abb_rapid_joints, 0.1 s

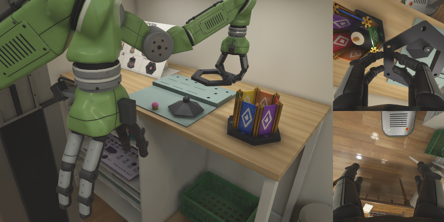R joints -11 -51 90 80 105 165 26, 363 -139 225, 0 0 -100, 0 100 0, 126, tips 18 -74 147, 18 74 147, -18 74 147, -18 -74 147. L joints 45 5 40 73 104 165 63, 393 516 177, -1 0 -100, -100 -6 1, 17, tips 18 17 145, 18 -16 145, -18 -16 145, -18 17 145. Torso joints 842. Base. Camera 586 -384 501, -40 79 -46, 89 45 1
T_ROB_R: MoveAbsJ [-11.4,-51.5,89.8,79.9,104.9,164.9,26.3], vmax, fine, tool0;
T_ROB_R: g_MoveTo 126.1;
T_ROB_R: Set_thumb [18.4,-73.8,146.7];
T_ROB_R: Set_index [18.4,73.6,146.7];
T_ROB_R: Set_middle [-18.4,73.6,146.7];
T_ROB_R: Set_ring [-18.4,-73.6,146.7];
T_ROB_L: MoveAbsJ [45.2,5.3,39.6,73.3,104.1,165.1,62.8], vmax, fine, tool0;
T_ROB_L: g_MoveTo 16.9;
T_ROB_L: Set_thumb [18.3,16.7,144.8];
T_ROB_L: Set_index [18.4,-16.2,144.8];
T_ROB_L: Set_middle [-18.4,-16.1,145.0];
T_ROB_L: Set_ring [-18.4,16.9,144.9];
Set_torso [842.2];
Set_base [0.0,0.0,0.0];

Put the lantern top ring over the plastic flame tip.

T_ROB_R: MoveAbsJ [-11.4,-51.6,89.9,79.9,104.9,164.9,26.3], vmax, fine, tool0;
T_ROB_L: MoveAbsJ [39.8,17.5,29.7,71.0,105.6,163.6,72.5], vmax, fine, tool0;
T_ROB_L: g_MoveTo 2.4;
T_ROB_L: Set_thumb [18.3,-13.3,126.8];
T_ROB_L: Set_index [18.4,26.9,115.9];
T_ROB_L: Set_middle [-18.4,26.8,115.2];
T_ROB_L: Set_ring [-18.4,-26.0,116.0];
